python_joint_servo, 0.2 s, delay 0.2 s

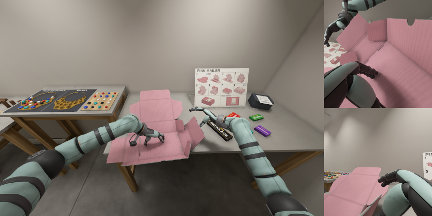R joints 33 32 0 87 107 -60 11, 597 -186 131, 10 84 -53, 90 15 41, 81, tips 14 -19 99, 18 90 104, 3 89 105. L joints 63 38 -56 86 98 -64 -10, 524 31 13, 1 -3 -100, -22 97 -3, 81, tips 13 8 102, 18 -89 104, 3 -90 105. Torso joints 210. Base. Camera 171 -3 544, 78 -2 -62, -2 -100 0
right.servo_j([0.582, 0.558, 0.002, 1.522, 1.872, -1.053, 0.185])
right.gripper.move(0.081)
right.move_thumb(0.014, -0.019, 0.099)
right.move_index(0.018, 0.090, 0.104)
right.move_middle(0.003, 0.089, 0.105)
left.servo_j([1.097, 0.664, -0.975, 1.509, 1.718, -1.123, -0.178])
left.gripper.move(0.081)
left.move_thumb(0.013, 0.008, 0.102)
left.move_index(0.018, -0.089, 0.104)
left.move_middle(0.003, -0.090, 0.105)
torso.move(0.210)
base.move(0.000, 0.000, 0.000)

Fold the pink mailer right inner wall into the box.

right.servo_j([0.754, 0.591, -0.128, 1.235, 2.016, -1.181, 0.487])
right.move_thumb(0.013, -0.005, 0.104)
right.move_index(0.018, 0.089, 0.104)
left.servo_j([1.087, 0.658, -0.978, 1.501, 1.713, -1.116, -0.190])
left.gripper.move(0.070)
left.move_thumb(0.014, 0.006, 0.102)
left.move_middle(0.004, -0.085, 0.107)
